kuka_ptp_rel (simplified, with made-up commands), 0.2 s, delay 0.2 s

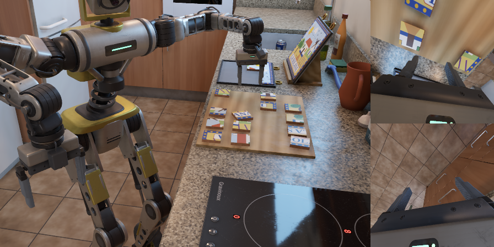R joints -33 118 22 101 111 -73 22, 410 -396 72, 0 0 -100, 0 100 0, 110. L joints 98 103 -91 121 -91 96 -26, 286 456 62, 2 4 -100, -69 -72 -4, 67. Torso joints 400. Base. Camera 1072 -652 584, -63 62 -47, 69 72 1

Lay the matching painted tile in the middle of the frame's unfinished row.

L: PTP_REL {A1 -1.30, A2 -10.22, A3 0.75, A4 -1.49, A5 0.98, A6 -0.70, A7 -6.02}
